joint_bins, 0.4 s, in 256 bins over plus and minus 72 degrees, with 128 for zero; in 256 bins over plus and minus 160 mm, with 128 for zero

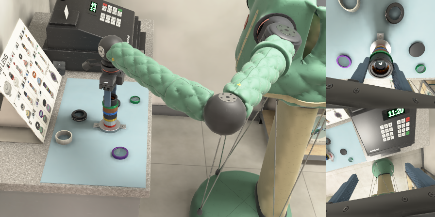R joints 125 38 -93 107 -58 99 -109, 637 -88 471, 0 0 -100, 0 -100 0, 110. L joints 104 69 -104 119 93 -86 38, 662 381 127, 0 0 -100, -20 -98 0, 49. Torso joints 729. Camera 501 1866 1214, -2 -80 -60, -100 -4 8

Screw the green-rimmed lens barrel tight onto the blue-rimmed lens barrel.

128 128 128 128 128 128 128 255 126 128 130 128 128 127 48 106 128
